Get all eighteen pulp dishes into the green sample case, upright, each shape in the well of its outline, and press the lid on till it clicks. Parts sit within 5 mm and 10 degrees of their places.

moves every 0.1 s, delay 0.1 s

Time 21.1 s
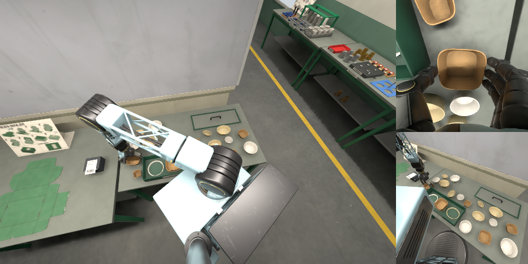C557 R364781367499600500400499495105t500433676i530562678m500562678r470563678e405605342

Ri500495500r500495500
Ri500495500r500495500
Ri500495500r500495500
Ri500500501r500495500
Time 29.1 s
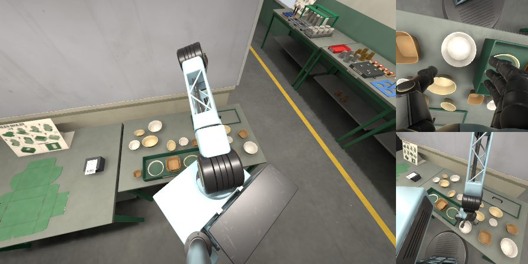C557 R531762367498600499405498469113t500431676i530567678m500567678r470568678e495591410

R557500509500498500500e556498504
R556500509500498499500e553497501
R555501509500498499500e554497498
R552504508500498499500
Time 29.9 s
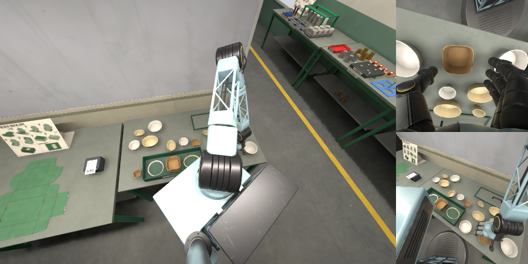C557 R573766374498600499407498464113t500431676i530567678m500567678r470568678e538592411

R502504500
R500500500501500499500
hold
hold
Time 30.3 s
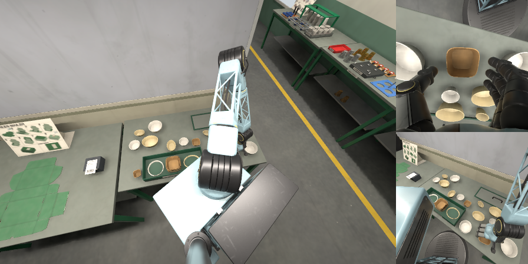C557 R575769374498600499407498464113t500431676i530567678m500567678r470568678e540596411

hold
hold
R499510499t500502500i500499500m500499500r500497501
R497519498t500505500i500495500m500495500r500494501
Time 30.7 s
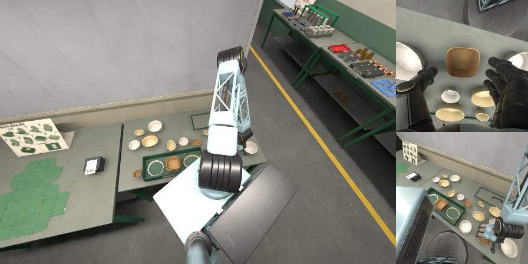C557 R575769374499600499407498464113t500431676i530567678m500567678r470568678e539596411

R497524498r500494500
R498521499i500495500m500495500
R499517499i500495500m500495500r500496500
R499511499t500502500i500495500m500495500r500495500
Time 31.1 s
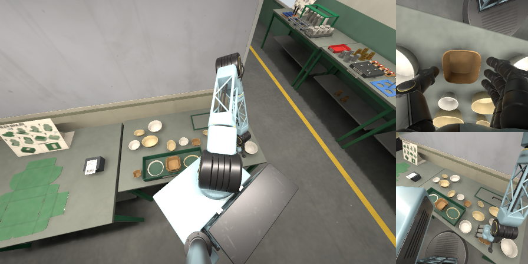C557 R574777374498600499407498464104t500435676i530562678m500562678r470562678e538605413

R500506500t500502500i500495500m500495500r500495500
Rt500504500i500495500m500495500r500495500
Rt500504500i500495500m500495500r500495500
Rt500504500i500495500m500495500r500495500
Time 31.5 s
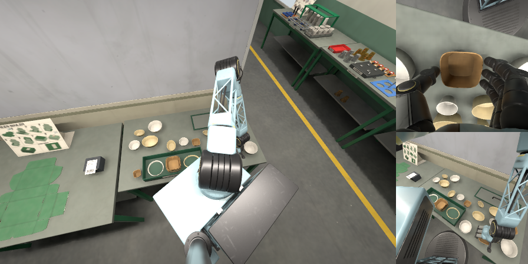C557 R574781374499600499407498464097t500437676i530557678m500557678r470557678e537609413

Rt500504500i500495500m500495500r500495500
Rt500499500i500495500m500501500r500495500
Ri500495500m500501500r500495500
Ri500499500r500495500
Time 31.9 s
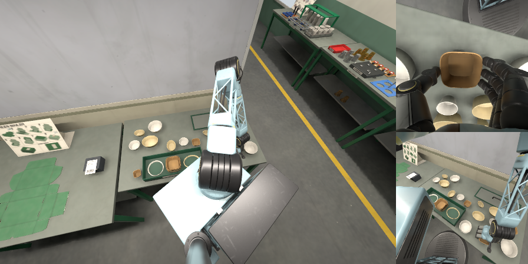C557 R574780374499600499407499464093t500439676i530552678m500554678r470551678e537609413

Rt500503500m500499500r500500499
Rt500507500i500499500m500498500r500500499
Rt500510500i500497500m500496500r500499500
Rr500497500
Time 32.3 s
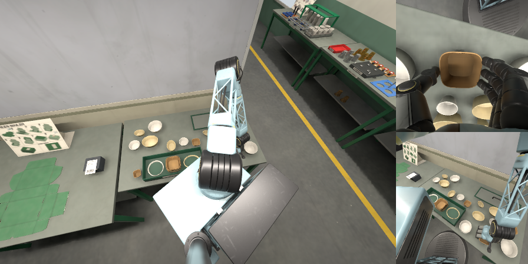C557 R574780374499600499407499464093t500438676i530551678m500555678r470550678e537609413

Ri500495500m500496500r500496501
Rr500495500
hold
hold
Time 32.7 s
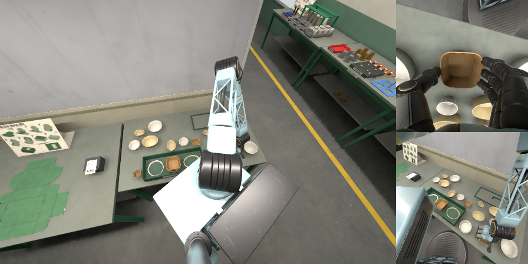C557 R574780374499600499407499464090t500441676i530550678m500554678r470550678e537609413

R500489500
R499477500
R498463500
R493457498
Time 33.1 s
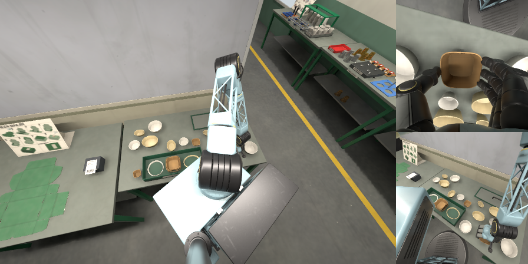C557 R574774374499600499407499464090t500441676i530550678m500553678r470549678e537604413

R481457497
R466464494
R453477493499502500500
R446489492499503500500e455489499
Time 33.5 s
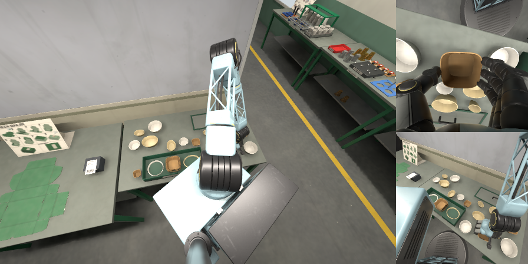C557 R565758372499600500407499464090t500441676i530550678m500553678r470549678e530587410

R443498491500503500500e451499500
R443500491500502501500e448502499
R443500491500502501500e446503496
R443499491500502500500e446500493
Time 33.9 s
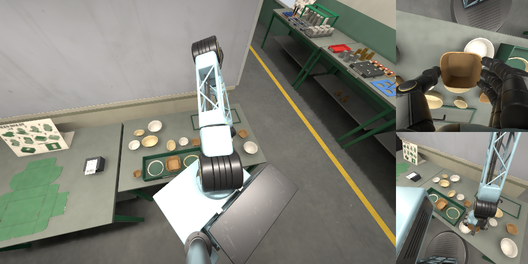C557 R542757369499600500405499468090t500441676i530550678m500553678r470549678e509585410

R443500491500502500500e447499490
R444500491500502501500e448498488
R444500491500502501500e450496485
R444500491500502501500
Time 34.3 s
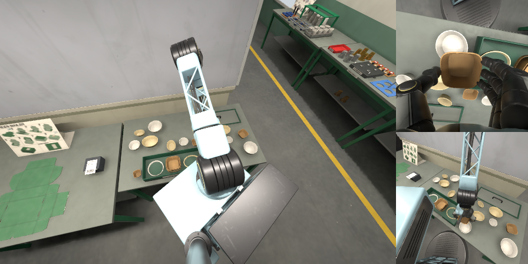C557 R519757366499600500404499471090t500441676i530550678m500553678r470549678e487585406

R443500491500503501500
R443500492
R443500491499502500500
R444500491499502500500
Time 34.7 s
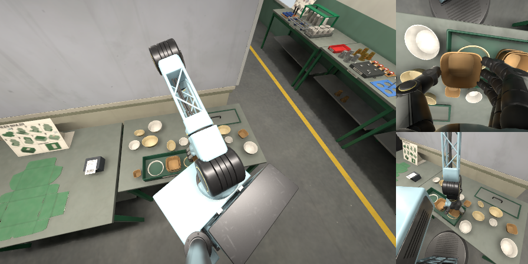C557 R496757362498600500403498474090t500441676i530550678m500553678r470549678e467582398

R444499491500503501500
R444499492
R444500492500502500500
R444501492500502500500
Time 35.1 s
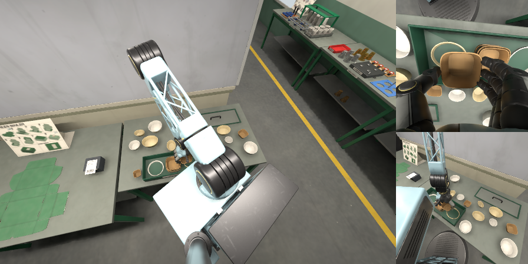C557 R473757359498600500403498478090t500441676i530550678m500553678r470549678e449578386

R447503492500502500500
R453507492500502501500
R466514495
R480518497500501501500
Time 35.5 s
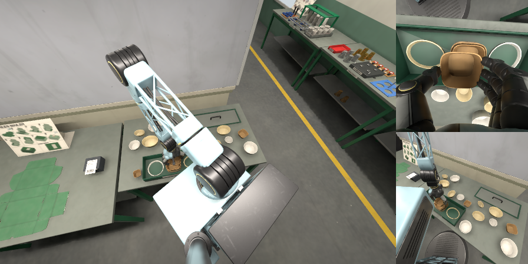C557 R453759356498600500402498481090t500441676i530550678m500553678r470549678e436576374

R492513499
hold
hold
R501500500500500500500
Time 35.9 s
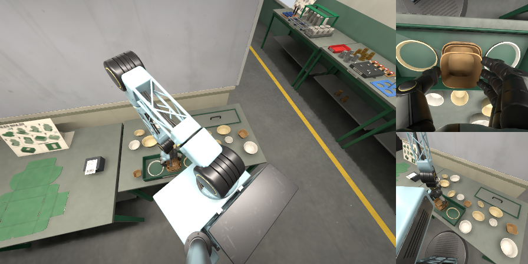C557 R449763355498600500402498482090t500441676i530550678m500553678r470549678e432581373

hold
hold
R500499500
hold
hold
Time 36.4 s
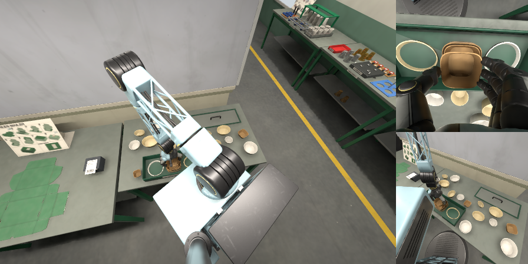C557 R449764355498600500402498482090t500441676i530550678m500553678r470549678e432581373

hold
R500509500
R499518500500500499500e497518506
R499522500e496523506
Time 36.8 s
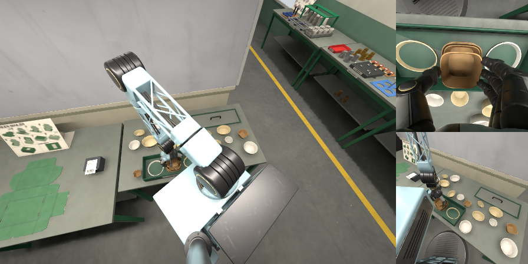C557 R449766355498600500402498482090t500441676i530550678m500553678r470549678e432582373

R499519500e496520504
R501514500e497514503
R500508500e498509501
R500504500e499506500
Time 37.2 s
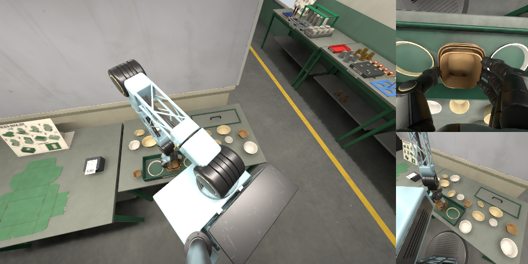C557 R449773355499600500402499482090t500441676i530550678m500553678r470549678e430590375

Re500503500
hold
hold
Rt500494499i500505500m500505500r500505500
hold
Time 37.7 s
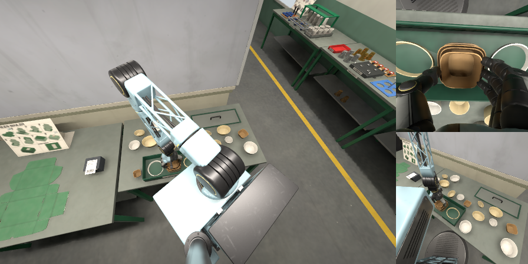C557 R449773355499600500402499482090t500441676i530550678m500553678r470549678e430591375

Rt500494499
Rt500494499i500505500m500505500r500505500
Rt500497500i500505500m500505500r500505500
Ri500505500m500505500r500505500
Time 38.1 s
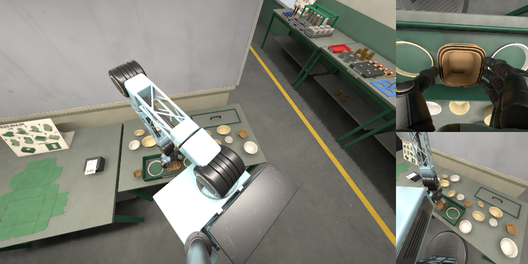C557 R449773355499600500402499482102t500434675i530555678m500559678r470555678e430591375

Ri500505500m500504500r500505500
Ri500505500m500503500r500505500
Rt500499501i500505500r500504500
Ri500505500r500504500
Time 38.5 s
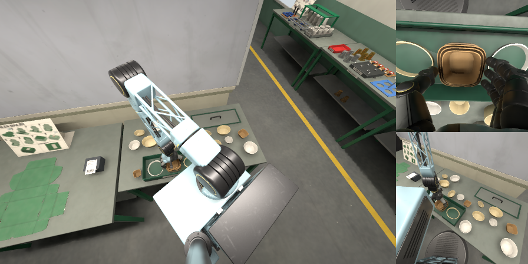C557 R449773355499600500402499482108t500433675i530561678m500564678r470561678e430591375

Ri500504500
Rt500498500i500503500
R501498500t500505500i500499500m500499500r500498500
R502487501i500496500m500497500
R506475503500501500500
